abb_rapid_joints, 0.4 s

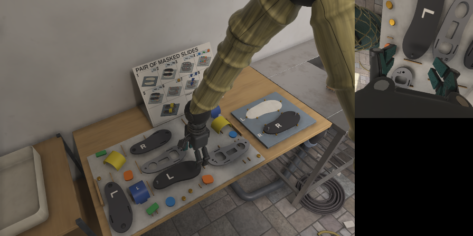R joints 148 11 -13 123 6 -22 -74, 598 -364 93, 4 6 -100, 79 -61 -1, 88. Torso joints 651. Base. Camera 392 133 853, 33 -62 -71, -91 -41 -7
MoveAbsJ [147.7,10.7,-13.1,123.0,5.7,-22.4,-74.2], vmax, fine, tool0;
g_MoveTo 87.9;
Set_torso [651.0];
Set_base [0.0,0.0,0.0];

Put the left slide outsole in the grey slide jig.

MoveAbsJ [143.5,6.2,-6.8,117.4,10.2,-24.0,-69.7], vmax, fine, tool0;
